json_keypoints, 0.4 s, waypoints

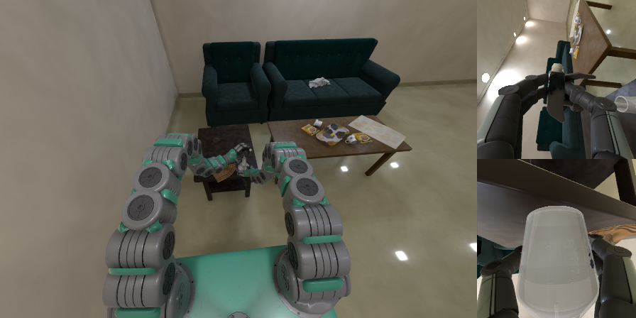R 786 -121 35, 75 37 -56, -44 90 0, 58, tips 0 -39 145, 12 38 146, -12 33 146. L 749 -137 293, 52 -85 -3, -8 -1 -100, 19, tips 0 18 145, 12 -17 146, -12 -18 146. Camera 27 -8 1038, 65 -7 -76, -11 -99 0
{"right": {"points": [696.7, -164.5, 101.6, 803.3, -155.5, 34.7, 769.0, -85.9, 34.5], "thumb": [0.0, -38.8, 144.6], "index": [11.5, 38.2, 146.4], "middle": [-11.5, 33.4, 146.0]}, "left": {"points": [686.4, -34.7, 297.2, 747.3, -137.3, 273.9, 750.3, -136.9, 312.6], "thumb": [0.0, 18.3, 144.7], "index": [11.5, -17.1, 146.3], "middle": [-11.5, -18.2, 145.8]}}

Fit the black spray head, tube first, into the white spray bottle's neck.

{"right": {"points": [696.9, -164.2, 101.5, 800.1, -148.7, 34.6, 772.5, -92.5, 34.3], "thumb": [0.0, -12.0, 138.8], "index": [11.5, 9.8, 140.4], "middle": [-11.5, 19.9, 143.9]}, "left": {"points": [695.1, -37.5, 257.6, 754.4, -138.7, 229.7, 759.2, -139.6, 253.6], "thumb": [0.0, -4.8, 134.6], "index": [11.5, 1.7, 138.6], "middle": [-11.5, 0.7, 138.7]}}
